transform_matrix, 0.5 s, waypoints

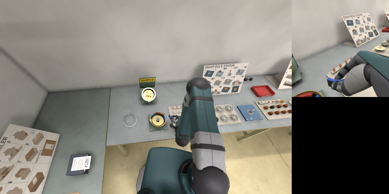R 449 87 906, 49 60 -63, 79 -61 3, 0, tips 16 36 125, 17 55 126, 6 45 63. Base. Head 14 55. Camera 10 190 1758, 56 14 -82, 24 -97 0
matrix: 0.368 0.791 0.488 0.449 0.518 -0.610 0.599 0.087 0.772 0.033 -0.634 0.906; gripper: 0.000; thumb: 0.016 0.036 0.125; index: 0.017 0.055 0.126; middle: 0.006 0.045 0.063
base: 0.000 0.000 0.000
head: 0.244 0.959

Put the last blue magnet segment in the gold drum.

matrix: 0.243 0.928 0.284 0.386 0.612 -0.373 0.697 0.177 0.753 0.005 -0.658 0.915; thumb: 0.018 0.046 0.122; index: 0.018 0.045 0.123
